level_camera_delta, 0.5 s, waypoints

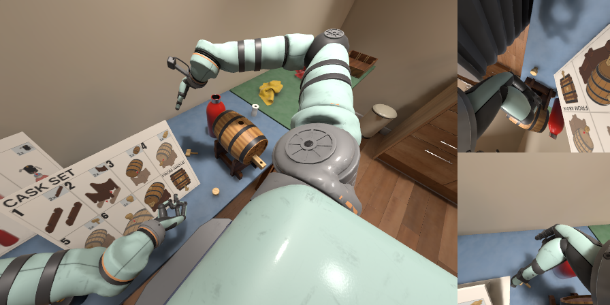R -163 346 468, -50 81 -31, -19 25 95, 60, tips 14 -10 103, 13 89 104, 5 37 63. L -142 470 165, -12 18 98, -77 -64 2, 0, tips 18 -37 67, 15 -40 104, 5 -37 63. Base. Head -49 52. Camera 625, 4 81 59, 100 -5 0

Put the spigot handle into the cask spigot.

R501514500479532494484t499508501i500487502m500500500 L500500500t500500500i500500500m500500500 B500500500
